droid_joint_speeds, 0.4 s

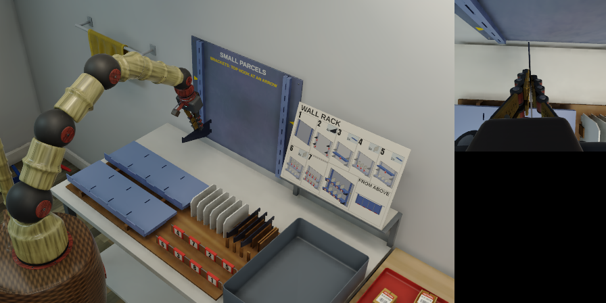R joints -32 37 18 67 -2 37 4, 724 427 204, 30 16 -94, 49 -87 1, 3. Torso joints 258. Camera 93 -1260 1425, 33 73 -60, 91 -41 1

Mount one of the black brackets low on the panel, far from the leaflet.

[-0.03, 0.03, -0.01, -0.04, -0.01, 0.02, 0.04, 1.00, 0.000]
